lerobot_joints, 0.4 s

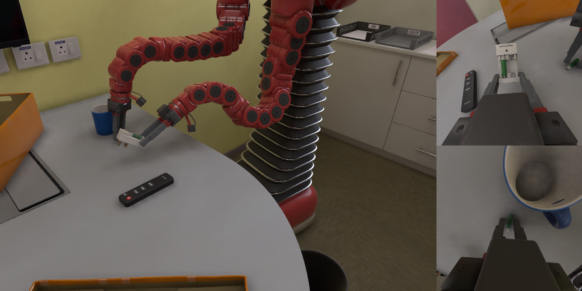R joints -47 28 21 4 1 -30 62, 730 -18 768, 19 -2 -98, -82 -55 -15, 20. L joints -7 5 11 32 8 -27 3, 705 150 820, 88 2 -47, -11 -96 -24, 43. Torso joints 531. Camera 1008 1027 1344, -48 -71 -52, -83 56 0
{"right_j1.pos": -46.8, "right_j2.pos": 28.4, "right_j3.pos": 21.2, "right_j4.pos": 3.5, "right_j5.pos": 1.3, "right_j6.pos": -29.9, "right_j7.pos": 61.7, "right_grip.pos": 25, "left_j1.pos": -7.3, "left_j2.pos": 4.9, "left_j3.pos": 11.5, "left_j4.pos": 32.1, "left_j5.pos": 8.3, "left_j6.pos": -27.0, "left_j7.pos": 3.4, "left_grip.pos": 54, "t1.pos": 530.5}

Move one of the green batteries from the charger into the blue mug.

{"right_j1.pos": -46.7, "right_j2.pos": 28.4, "right_j3.pos": 21.2, "right_j4.pos": 3.1, "right_j5.pos": 1.7, "right_j6.pos": -29.3, "right_j7.pos": 61.8, "right_grip.pos": 0, "left_j1.pos": -7.3, "left_j2.pos": 4.9, "left_j3.pos": 11.5, "left_j4.pos": 32.0, "left_j5.pos": 8.3, "left_j6.pos": -27.0, "left_j7.pos": 3.4, "left_grip.pos": 42, "t1.pos": 530.4}
